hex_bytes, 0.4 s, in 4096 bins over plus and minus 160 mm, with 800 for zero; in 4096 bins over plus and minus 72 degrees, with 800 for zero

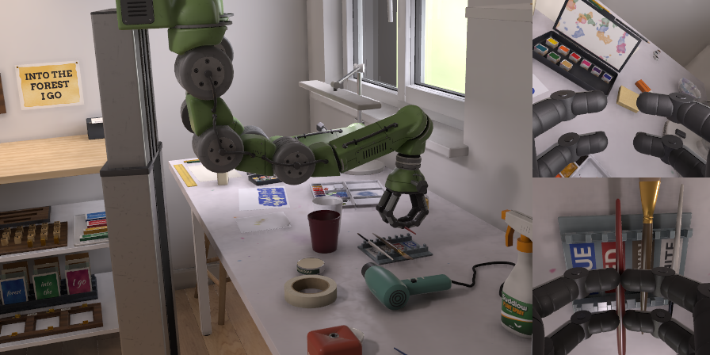R 298 587 1567, -12 99 -5, -95 -13 -30, 0, tips 20 -8 130, 18 7 130, -18 8 130, -18 -10 130. L 141 529 2130, -40 34 85, 70 -49 52, 21, tips 18 18 130, 18 -18 131, -18 -18 131, -18 18 131. Base. Camera 649, -1 27 96, 100 5 0

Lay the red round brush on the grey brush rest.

8227E68DE8097FB7F2FFF80080080080D8007FF80680881280D809801800800800800800800D5F800800800800800800800800800800800800800800800
